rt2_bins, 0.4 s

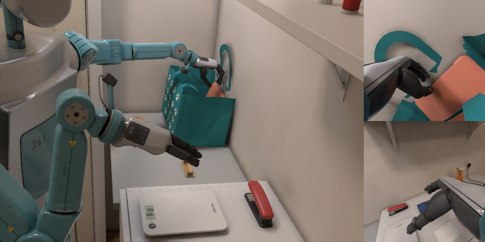R 470 -46 1097, 24 72 -65, 96 -29 4, 96, tips 15 -12 123, 21 106 124, 4 106 125. L 384 825 922, 27 30 -92, -82 -43 -38, 23, tips 16 -28 124, 24 -66 126, 6 -66 125. Base. Camera 674 -755 1530, -23 87 -44, 96 29 7

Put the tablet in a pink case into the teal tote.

0 128 128 128 128 128 128 0 128 128 128 128 128 128 128 128 128 111 94 181 120 126 140 193 128 128 128 128 128 128 128 128 128 128 128 128
